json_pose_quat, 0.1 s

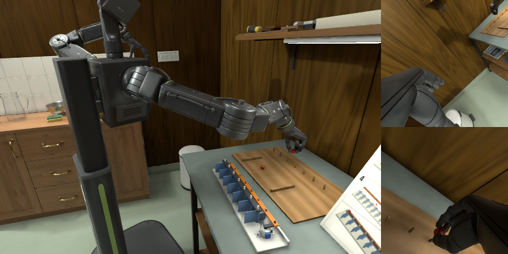R 583 -452 882, 0 0 -100, 84 -54 0, 10, tips 13 26 104, 19 48 106, 5 48 105, -8 34 53, -18 33 48. L 292 359 1231, 0 0 -100, -90 43 0, 81, tips 13 10 103, 18 -89 104, 3 -90 105, -11 -90 102, -24 -88 86. Camera -208 -868 1310, 52 77 -36, 82 -58 -4
{"right": {"position": [0.583, -0.452, 0.882], "rotation": [0.001, 0.877, 0.481, 0.000], "gripper": 0.010, "thumb": [0.013, 0.026, 0.104], "index": [0.019, 0.048, 0.106], "middle": [0.005, 0.048, 0.105], "ring": [-0.008, 0.034, 0.053], "little": [-0.018, 0.033, 0.048]}, "left": {"position": [0.292, 0.359, 1.231], "rotation": [0.003, 0.535, -0.845, 0.001], "gripper": 0.081, "thumb": [0.013, 0.010, 0.103], "index": [0.018, -0.089, 0.104], "middle": [0.003, -0.090, 0.105], "ring": [-0.011, -0.090, 0.102], "little": [-0.024, -0.088, 0.086]}}

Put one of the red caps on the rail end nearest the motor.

{"right": {"position": [0.569, -0.457, 0.889], "rotation": [0.000, 0.876, 0.483, -0.001], "gripper": 0.006, "thumb": [0.013, 0.028, 0.104], "index": [0.019, 0.047, 0.105], "middle": [0.005, 0.047, 0.105]}}
